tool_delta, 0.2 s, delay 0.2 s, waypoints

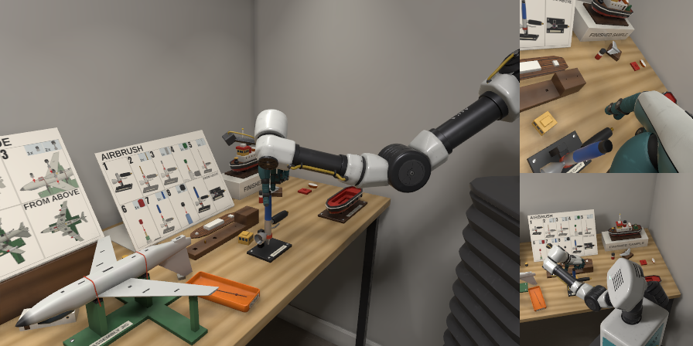R 23 363 939, 0 100 -1, 11 1 99, 96, tips 15 -13 123, 23 104 125, 7 106 125, -10 40 66, -21 39 60. Base. Camera 538, 0 31 95, 100 0 0

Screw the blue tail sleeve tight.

R500501500499500396500t500500501i501501500m500500500r500500500l500500500
